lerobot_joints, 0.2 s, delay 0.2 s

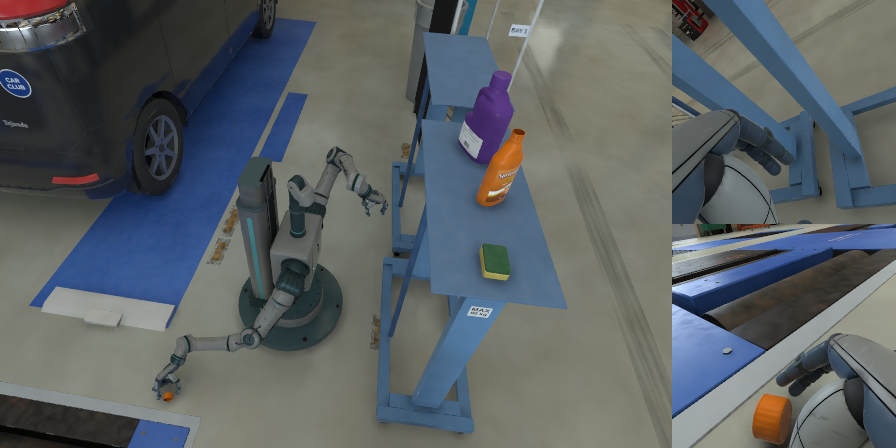R joints -24 33 21 53 1 70 127, -396 -578 30, 31 -63 -71, -89 -45 1, 60, tips 15 10 122, 23 85 123, 6 85 123, -9 32 78, -18 33 70. L joints 162 62 72 128 -22 -138 140, 358 199 570, 0 0 -100, -87 -50 0, 51, tips 15 -15 122, 24 -81 123, 6 -81 123, -8 -31 78, -18 -32 70. Torso joints 143. Camera 373 -1104 1845, -10 68 -73, 98 19 4
{"right_j1.pos": -23.9, "right_j2.pos": 32.6, "right_j3.pos": 21.5, "right_j4.pos": 52.9, "right_j5.pos": 1.4, "right_j6.pos": 70.1, "right_j7.pos": 127.3, "right_grip.pos": 64, "right_thumb_x.pos": 15.1, "right_thumb_y.pos": 10.0, "right_thumb_z.pos": 121.8, "right_index_x.pos": 23.3, "right_index_y.pos": 85.1, "right_index_z.pos": 123.2, "right_middle_x.pos": 6.1, "right_middle_y.pos": 84.7, "right_middle_z.pos": 122.6, "right_ring_x.pos": -8.5, "right_ring_y.pos": 31.7, "right_ring_z.pos": 78.3, "right_little_x.pos": -18.2, "right_little_y.pos": 32.6, "right_little_z.pos": 70.3, "left_j1.pos": 161.6, "left_j2.pos": 61.8, "left_j3.pos": 72.1, "left_j4.pos": 128.2, "left_j5.pos": -21.6, "left_j6.pos": -138.2, "left_j7.pos": 139.7, "left_grip.pos": 55, "left_thumb_x.pos": 14.6, "left_thumb_y.pos": -14.7, "left_thumb_z.pos": 121.9, "left_index_x.pos": 23.9, "left_index_y.pos": -81.0, "left_index_z.pos": 123.0, "left_middle_x.pos": 6.4, "left_middle_y.pos": -80.9, "left_middle_z.pos": 123.1, "left_ring_x.pos": -8.4, "left_ring_y.pos": -31.4, "left_ring_z.pos": 78.2, "left_little_x.pos": -18.1, "left_little_y.pos": -32.3, "left_little_z.pos": 70.3, "t1.pos": 143.0}

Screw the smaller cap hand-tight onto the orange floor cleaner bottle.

{"right_j1.pos": -24.1, "right_j2.pos": 32.8, "right_j3.pos": 22.0, "right_j4.pos": 51.3, "right_j5.pos": 1.9, "right_j6.pos": 68.2, "right_j7.pos": 127.1, "right_grip.pos": 65, "right_thumb_x.pos": 15.3, "right_thumb_y.pos": 9.6, "right_thumb_z.pos": 121.8, "right_index_x.pos": 23.2, "right_index_y.pos": 85.1, "right_index_z.pos": 123.2, "right_middle_x.pos": 6.1, "right_middle_y.pos": 84.9, "right_middle_z.pos": 122.7, "right_ring_x.pos": -8.6, "right_ring_y.pos": 31.1, "right_ring_z.pos": 77.8, "right_little_x.pos": -17.9, "right_little_y.pos": 32.8, "right_little_z.pos": 70.8, "left_j1.pos": 161.6, "left_j2.pos": 61.8, "left_j3.pos": 72.1, "left_j4.pos": 128.2, "left_j5.pos": -21.6, "left_j6.pos": -138.2, "left_j7.pos": 139.7, "left_grip.pos": 55, "left_thumb_x.pos": 14.6, "left_thumb_y.pos": -14.2, "left_thumb_z.pos": 122.5, "left_index_x.pos": 23.9, "left_index_y.pos": -81.1, "left_index_z.pos": 122.9, "left_middle_x.pos": 6.3, "left_middle_y.pos": -80.4, "left_middle_z.pos": 123.0, "left_ring_x.pos": -8.4, "left_ring_y.pos": -31.1, "left_ring_z.pos": 76.9, "left_little_x.pos": -17.8, "left_little_y.pos": -32.6, "left_little_z.pos": 71.0, "t1.pos": 143.0}
